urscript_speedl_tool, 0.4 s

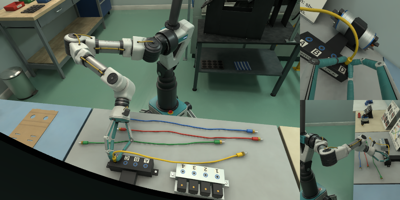R -195 646 348, -15 47 -87, -99 -9 12, 7, tips 0 -16 198, 1 6 195, -5 5 197. Base. Camera 712, -6 70 71, 100 8 0

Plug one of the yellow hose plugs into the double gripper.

speedl(in_tool([-0.002, 0.002, -0.008, 0.00, 0.00, 0.00]), a=5)
rq_move(239)
set_thumb([0.000, -0.073, 0.027])
set_index([0.060, 0.044, 0.034])
set_middle([-0.066, 0.041, 0.037])
set_base([0.000, 0.000, 0.000])
